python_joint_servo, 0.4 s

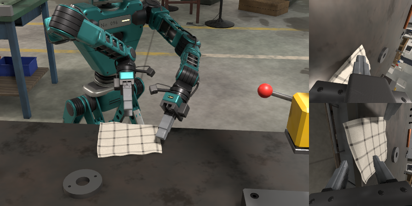R joints 113 22 -128 133 -122 94 58, 406 -175 37, 61 -43 -67, 55 -39 74, 57. L joints 74 -6 -73 46 90 -45 57, 595 -191 35, 24 -74 -63, 19 -60 78, 0. Torso joints 129. Camera 1272 -801 619, -67 58 -46, 65 76 0
right.servo_j([1.971, 0.379, -2.233, 2.313, -2.122, 1.645, 1.015])
right.gripper.move(0.057)
left.servo_j([1.283, -0.111, -1.274, 0.798, 1.566, -0.794, 0.999])
left.gripper.move(0.000)
torso.move(0.129)

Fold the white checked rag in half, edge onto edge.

right.servo_j([1.935, 0.408, -2.292, 2.259, -2.203, 1.593, 0.984])
left.servo_j([1.275, -0.243, -1.233, 0.578, 1.601, -0.785, 0.861])
